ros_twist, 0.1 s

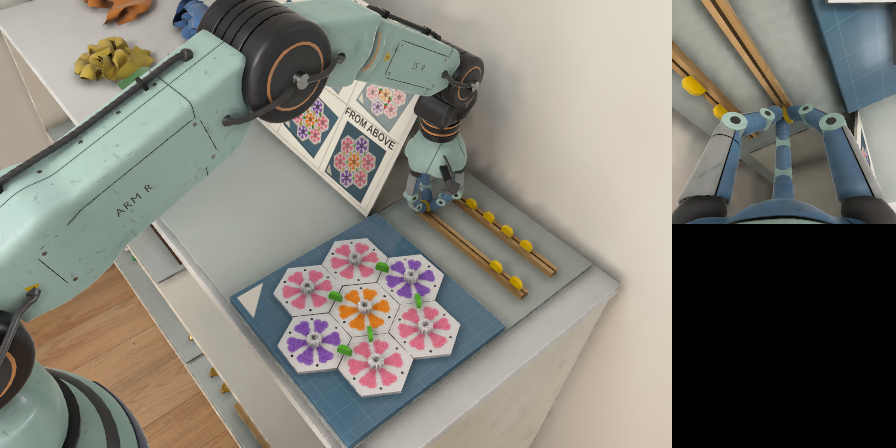R 642 66 42, -1 0 -100, -50 87 1, 6, tips 0 -10 146, 10 7 147, -9 4 145. Base. Camera 74 -425 776, 41 54 -73, 79 -61 -1

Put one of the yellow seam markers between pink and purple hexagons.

twist: {linear: {x: -0.103, y: -0.021, z: 0.110}, angular: {x: 0.00, y: 0.00, z: -0.26}}
gripper: {position: 0.000}
thumb: {thumb_x: 0.000, thumb_y: 0.000, thumb_z: 0.000}
index: {index_x: 0.000, index_y: 0.000, index_z: 0.000}
middle: {middle_x: 0.000, middle_y: 0.000, middle_z: 0.000}
cmd_vel: {linear: {x: 0.000, y: 0.000}, angular: {z: 0.00}}
